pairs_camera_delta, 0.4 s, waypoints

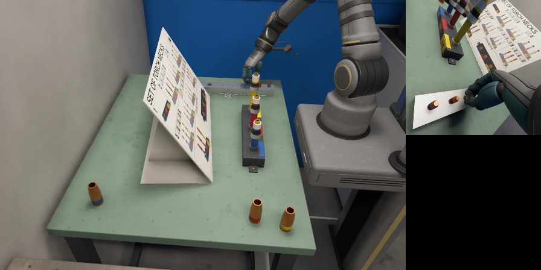R 178 -199 1133, 0 76 64, -82 37 -44, 3, tips 13 31 104, 20 45 106, 6 47 105. Base. Camera 627, 0 -77 -64

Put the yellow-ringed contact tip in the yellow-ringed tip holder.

position x=-20 y=-41 z=-60 grip=-3 thumb thumb_x=+1 thumb_y=+5 thumb_z=-2 index index_x=-1 index_y=-4 index_z=-1 middle middle_x=+0 middle_y=-4 middle_z=+0 | base forward=+1 left=+0 turn_left=+0.0
